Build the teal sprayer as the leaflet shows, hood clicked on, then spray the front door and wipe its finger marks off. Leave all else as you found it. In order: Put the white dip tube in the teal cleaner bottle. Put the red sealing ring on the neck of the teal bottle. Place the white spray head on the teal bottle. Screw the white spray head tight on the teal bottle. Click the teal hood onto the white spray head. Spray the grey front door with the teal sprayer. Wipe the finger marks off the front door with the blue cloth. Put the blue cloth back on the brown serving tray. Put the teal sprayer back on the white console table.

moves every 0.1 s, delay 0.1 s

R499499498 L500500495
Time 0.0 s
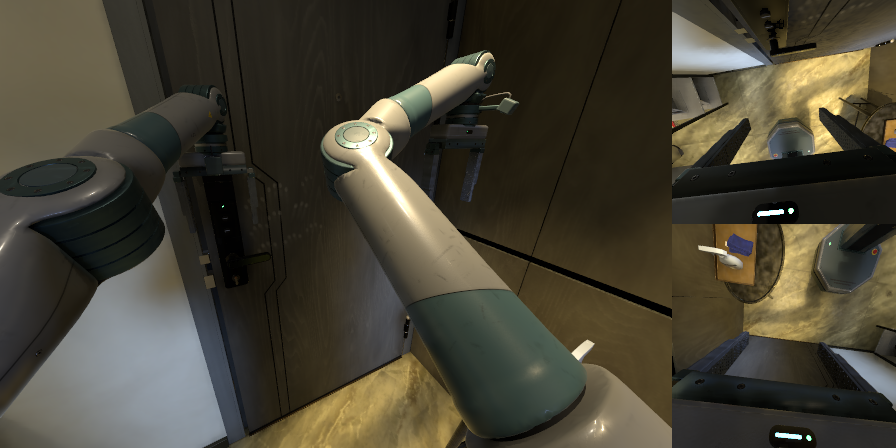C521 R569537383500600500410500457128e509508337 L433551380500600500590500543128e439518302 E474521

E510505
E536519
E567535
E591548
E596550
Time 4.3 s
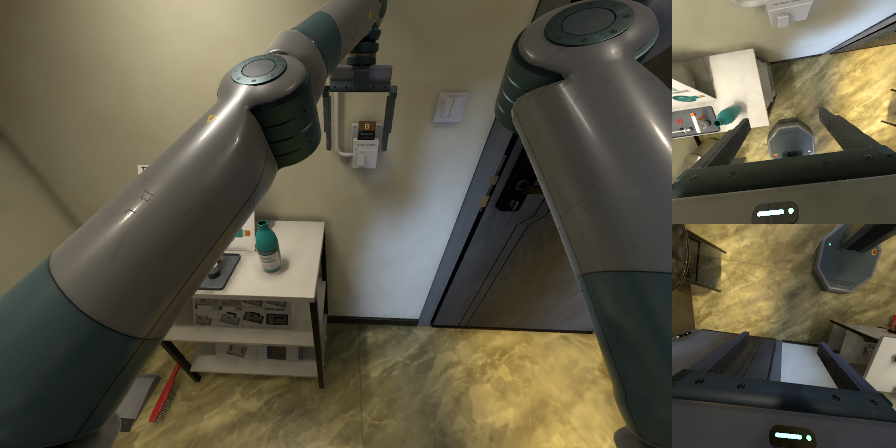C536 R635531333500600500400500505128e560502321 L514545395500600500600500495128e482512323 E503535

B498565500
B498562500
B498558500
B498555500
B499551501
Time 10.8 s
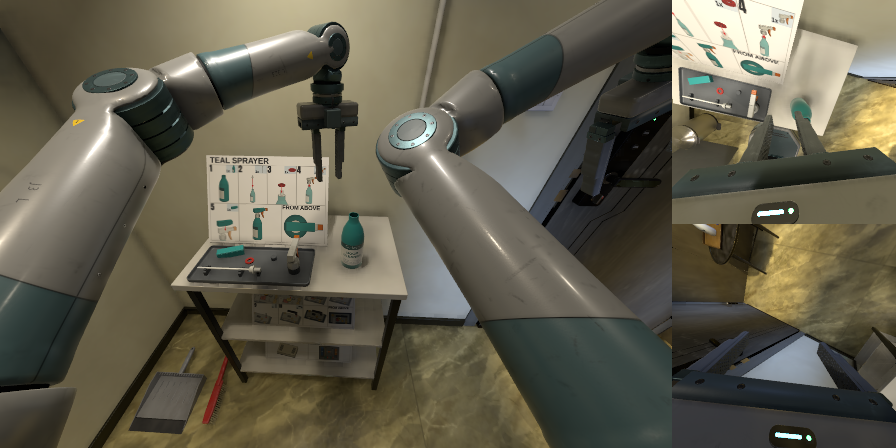C535 R633540345552585511416553489128e529530328 L495563386500600500594500535040e431515334 E503535

R496509517502492478500 L477521488500485500500
R495508516503492478500e497580499 L476520488499485500500
R494508516503492478500e502580495 L477520488499485500500
R496509516502493479500e512584493 L477520488499485499500
R496509517502492479500e515582488 L478521489500485500500
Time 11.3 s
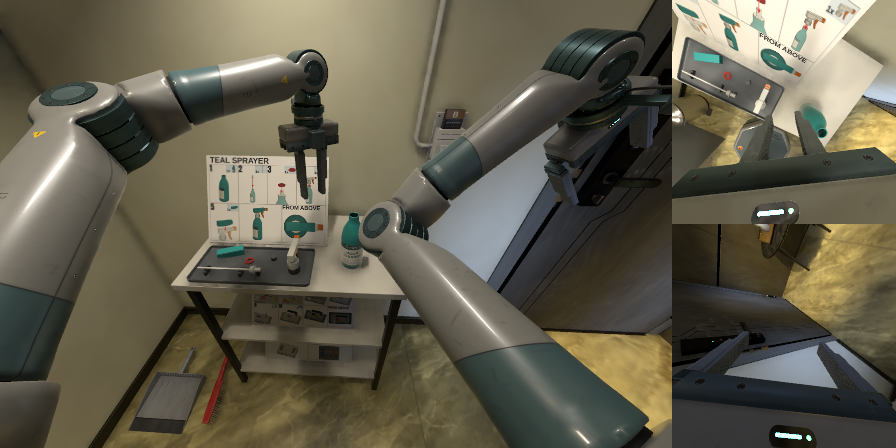C535 R631545353576562522441579483128e527568330 L485572382500600500583500556040e417519333 E503535

R495509517503492479500e523582484 L477520489500484500500
R494508517503492478500e530581479 L477520489500484500500
R494508517503492478500e538579475 L477520488500485500500
R492508516502492478500e541572472 L477521488500485500500
R490509515502491479500e533564468 L477521489500485500500
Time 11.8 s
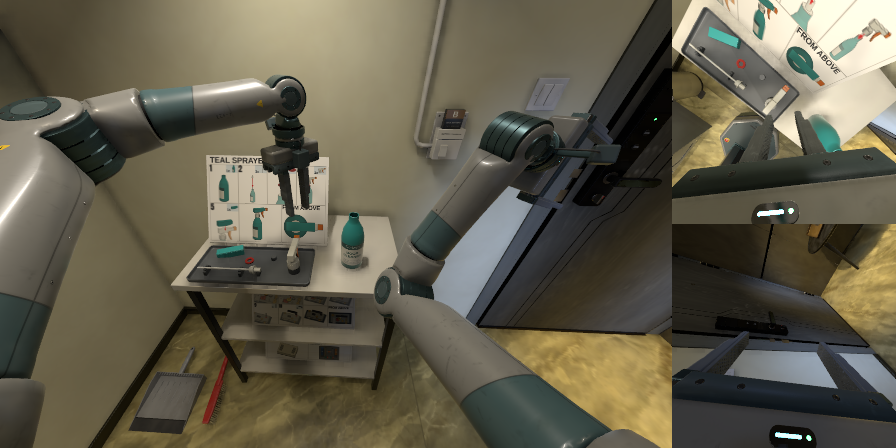C536 R628549361589532533473594481128e537603322 L474582377500600500567500574040e404523330 E503535

R486509514502490479500e522557465 L477520489499485500500
R482508512502489480500e515552462 L477520489499485500500
R478508509501488480500 L477521489500485500500
R475509507500487480500 L477520489500485500500
R471510505499486481500 L477520488500485500500
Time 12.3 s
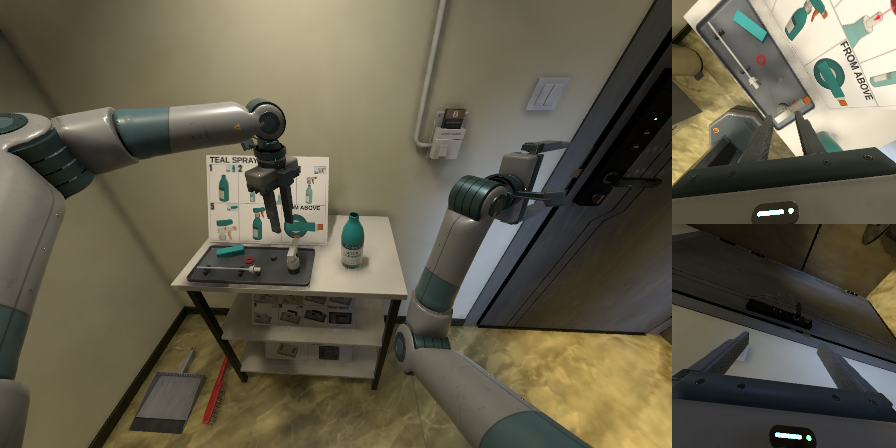C536 R620553368587500549511598481128e549633303 L462593372500600500545500589040e390528325 E503535

R467510504498486482500 L477520488500485500500e478517492
R463510502498485482500 L477521488500485500500e478517491
R461511500497485482500 L477521490500485500500
R459512498496484483500 L477521489500485500500
R458512497496484484500 L478520489500485500500
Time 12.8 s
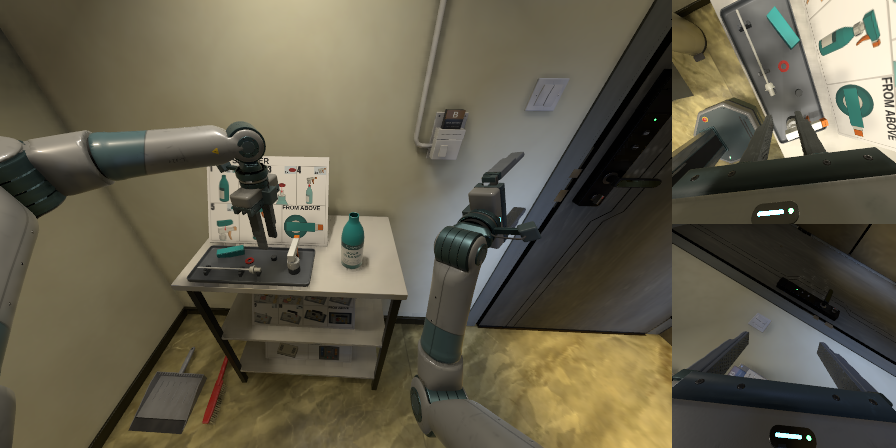C535 R606558370573480566539591484128e555646288 L453602368500600500525500597040e382534322 E503535

R457512497496484484500e532520462 L480518490500487500500
R456512497496484483500 L483515492500489500500
R456513497496484483500 L489510494500493500500
R456513497496484483500
R456513497496484484500
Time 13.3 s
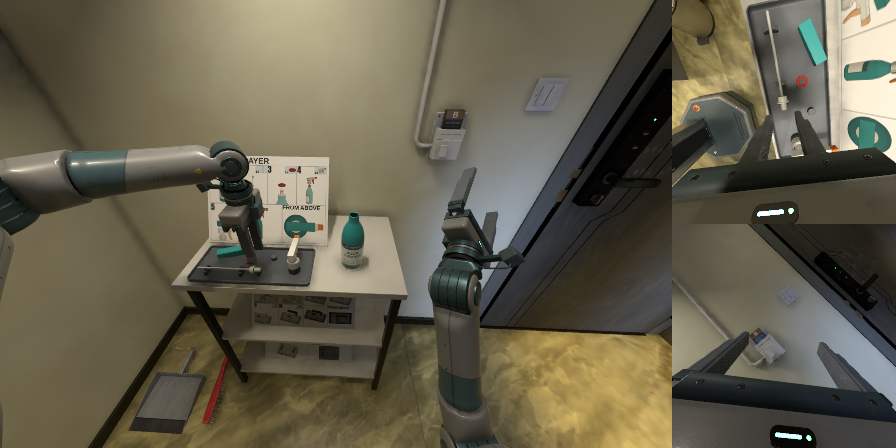C535 R586563369548470582564576491128e569655271 L444610365500600501507499600040e374538317 E503535

R456513496496484483500
R456514496496483483500
R456514495496483483500
R456515495496484484500
R455515495496484484500
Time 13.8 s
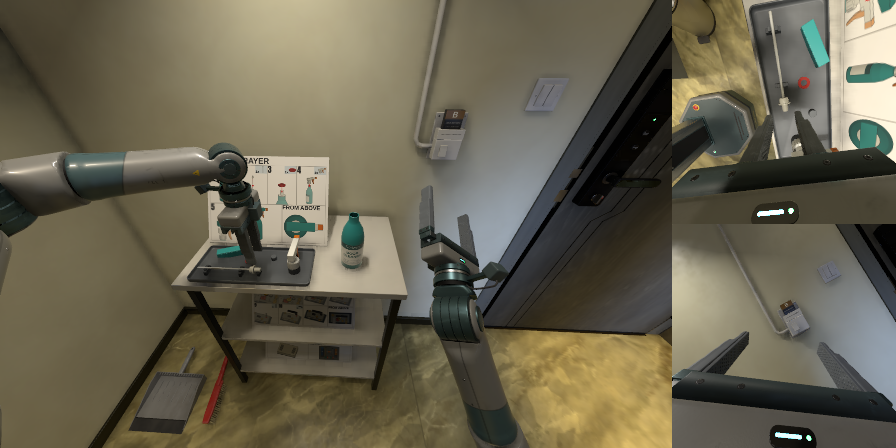C535 R564571368515467593583555506128e589655259 L444610365500600500506500600040e373538317 E503535

R455515495496484483500
R455515495496483483500
R455514494496483483500e547475512
R456515494496483483500e552466521
R457517494496484483500e556457527
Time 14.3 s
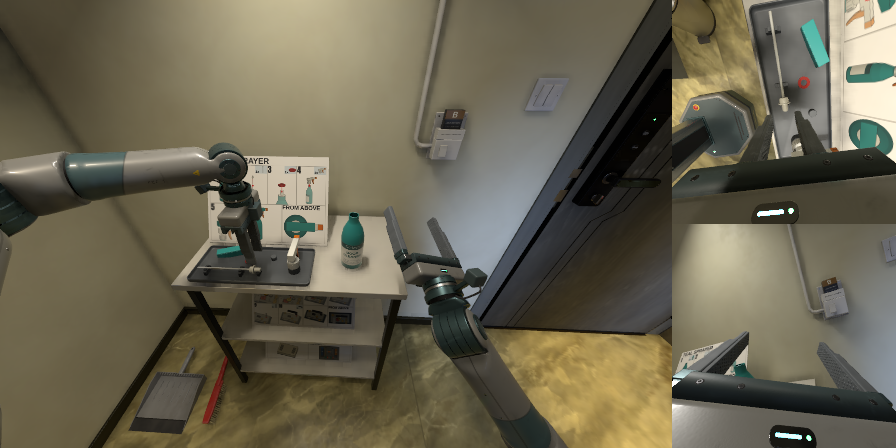C535 R543578366483473595591533525128e608647261 L444610365500600500506500600040e373538317 E503535

R460521495496484483500e556450530
R465529498496484483500e553446528 L500499499500499500500
R472537501495484483500e550445524
R480546504495484483500e547444519
R486550505496484484500e541445517
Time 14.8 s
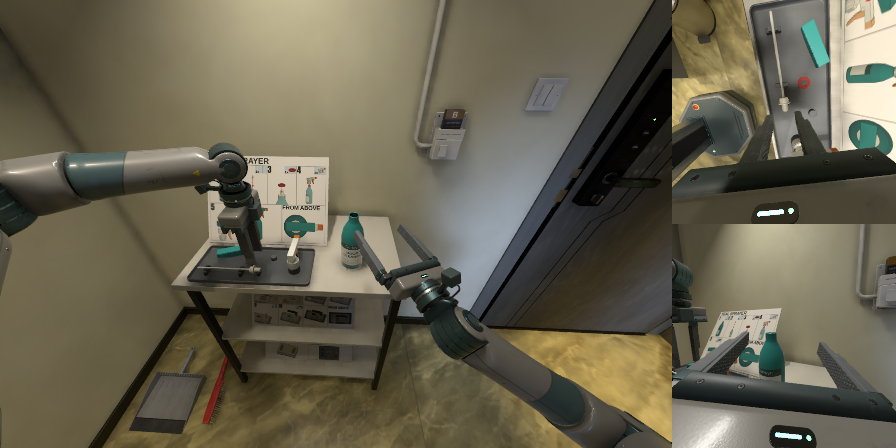C535 R526591365456487589588512546128e630626272 L444610365500600500505500600040e373538317 E503535

R491546505496487486500e531453515
R495536505497490489500e521463514
R497520503498494493500e511476511
R499509501e506487506 L500499499
hold
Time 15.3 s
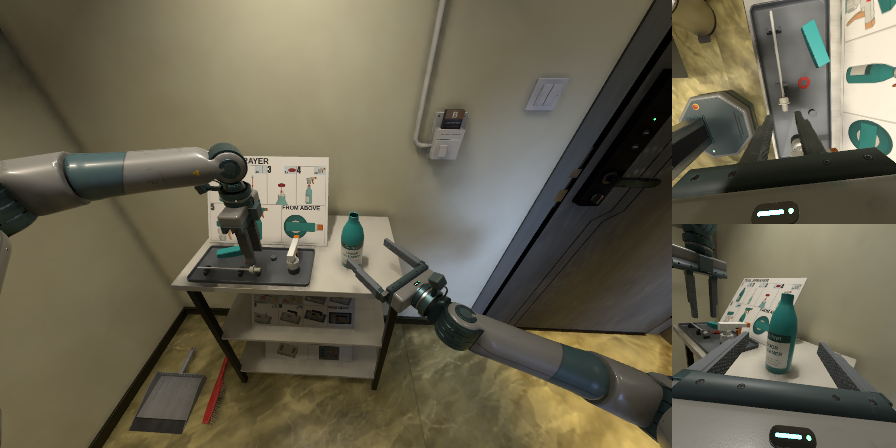C535 R522607367441499581581500559128e638613276 L444610365500600500505500600040e373538317 E503535

hold
hold
hold
hold
R500498499 L500498498
hold
